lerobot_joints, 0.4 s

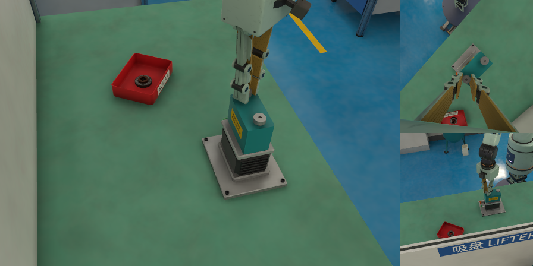R joints -36 34 113 0 33 14, 592 402 202, 0 0 -100, -37 93 0, 24. Torso joints 166. Base. Camera 102 818 732, 58 -36 -73, -50 -87 3
{"j1.pos": -35.6, "j2.pos": 33.7, "j3.pos": 113.3, "j4.pos": 0.0, "j5.pos": 33.1, "j6.pos": 14.2, "grip.pos": 14, "t1.pos": 166.4, "forward.pos": 0.0, "left.pos": 0.0, "turn_left.pos": 0.0}

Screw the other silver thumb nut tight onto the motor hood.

{"j1.pos": -35.6, "j2.pos": 33.7, "j3.pos": 113.3, "j4.pos": 0.2, "j5.pos": 33.1, "j6.pos": 50.9, "grip.pos": 10, "t1.pos": 166.4, "forward.pos": 0.1, "left.pos": 0.0, "turn_left.pos": 0.0}
